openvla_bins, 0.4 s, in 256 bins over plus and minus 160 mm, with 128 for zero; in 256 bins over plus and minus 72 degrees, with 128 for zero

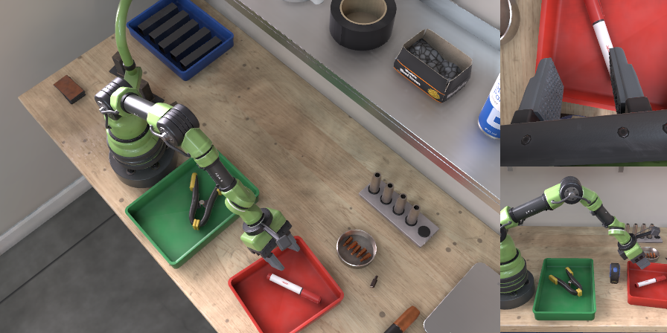R 75 196 1245, 54 71 46, -63 70 -34, 46. Camera 1290, -8 -49 -87

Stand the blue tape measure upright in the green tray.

111 102 153 130 132 138 254
